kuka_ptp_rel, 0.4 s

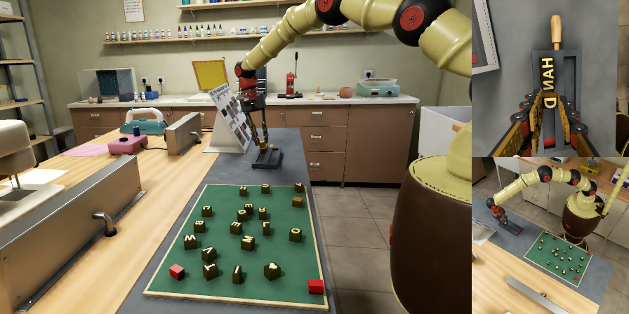R joints 24 52 11 57 -7 70 55, 689 -322 80, -20 -4 -98, -95 -24 21, 23. Torso joints 255. Base. Camera 246 772 400, 43 -84 -32, -89 -45 -4

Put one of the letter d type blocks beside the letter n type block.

PTP_REL {A1 -0.09, A2 0.25, A3 0.76, A4 0.50, A5 -0.06, A6 -1.48, A7 0.29}
GRIP(17.6)
